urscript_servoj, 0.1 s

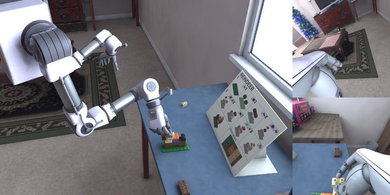R joints 3 -2 96 -42 -104 140, 402 -395 858, 40 -28 -87, -73 -67 -12, 2, tips 14 34 124, 21 57 125, 5 45 63, -12 42 56, -28 40 51. L joints 18 -1 96 140 104 -98, 520 273 865, 12 1 -99, 4 -100 0, 96, tips 15 12 123, 26 -105 124, 5 -106 125, -16 -106 122, -40 -102 103. Torso joints 493. Base. Camera -181 -999 1664, 49 64 -59, 79 -61 -2
servoj([0.0530, -0.0279, 1.6829, -0.7288, -1.8130, 2.4410]) # right
rq_move(250) # right
set_thumb([0.014, 0.034, 0.124]) # right
set_index([0.021, 0.057, 0.125]) # right
set_middle([0.005, 0.045, 0.063]) # right
set_ring([-0.012, 0.042, 0.056]) # right
set_little([-0.028, 0.040, 0.051]) # right
servoj([0.3114, -0.0208, 1.6680, 2.4455, 1.8188, -1.7143]) # left
rq_move(0) # left
set_thumb([0.015, 0.012, 0.123]) # left
set_index([0.026, -0.105, 0.124]) # left
set_middle([0.005, -0.106, 0.125]) # left
set_ring([-0.016, -0.106, 0.122]) # left
set_little([-0.040, -0.102, 0.103]) # left
set_torso([0.493])
set_base([0.000, 0.000, 0.0000])

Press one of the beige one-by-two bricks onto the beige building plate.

servoj([0.0520, -0.0068, 1.7248, -0.6282, -1.8566, 2.4886]) # right
rq_move(253) # right
set_thumb([0.020, 0.056, 0.115]) # right
set_index([0.019, 0.035, 0.115]) # right
set_little([-0.027, 0.040, 0.051]) # right
